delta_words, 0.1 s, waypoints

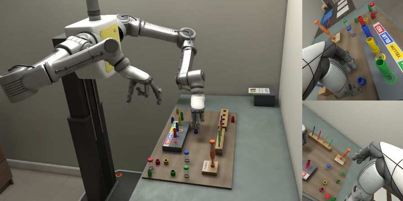R -74 468 1030, 0 100 0, 96 0 -28, 104, tips 9 -10 133, 26 112 135, 7 113 135, -11 43 71. L 151 730 1257, 0 100 0, 9 0 100, 38, tips 14 -23 134, 26 -77 135, 7 -78 135, -11 -44 71. Camera 793, -4 42 91, 100 10 0

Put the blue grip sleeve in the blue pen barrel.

R right 0 tipaway 0t500500500i500500500r499500501 L right 1 down 6 away 1 cw 1 open 1t500500500i500500500r500500500
